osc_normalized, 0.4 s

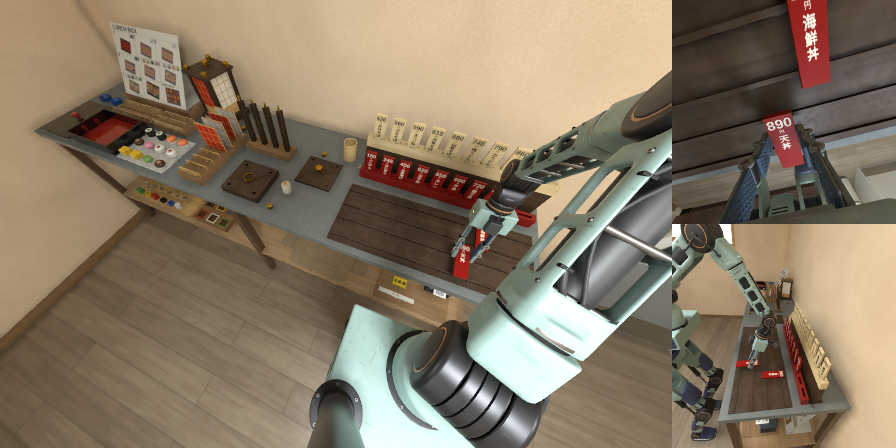R 418 -106 58, -31 0 -95, 1 -100 0, 41. Base. Camera -16 161 718, 49 20 -85, 38 -92 0

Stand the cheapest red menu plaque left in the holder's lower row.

[0.153, -0.106, 0.205, -0.019, -0.398, -0.125, 0.54, 0.000, 0.000, 0.000]
